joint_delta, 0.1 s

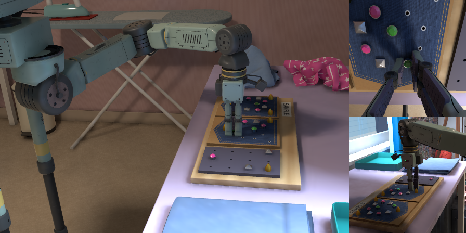R joints -64 99 82 103 79 96 -39, 708 99 44, 0 0 -100, -3 -100 0, 13. Torso joints 525. Camera 760 -971 556, -18 90 -40, 98 17 -6

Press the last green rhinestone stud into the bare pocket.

R500501498498496502502487
